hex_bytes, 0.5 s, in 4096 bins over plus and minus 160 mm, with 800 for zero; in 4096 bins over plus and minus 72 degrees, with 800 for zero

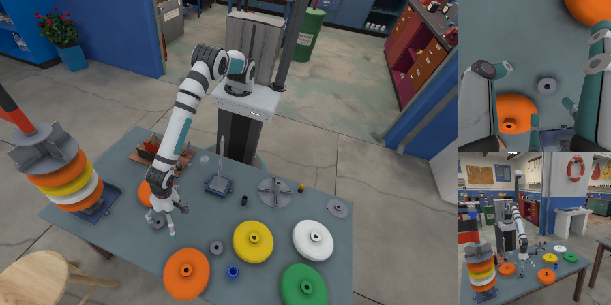R -186 826 404, -4 100 1, -100 -4 -8, 109, tips 0 -63 147, 112 -36 129, 37 50 147, -37 50 147, -112 -37 130. Base. Camera 913, 6 74 67, 100 -8 0

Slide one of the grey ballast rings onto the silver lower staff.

8598518B880B8017DF4EB800800800800800800800800800800800800800800800800800800
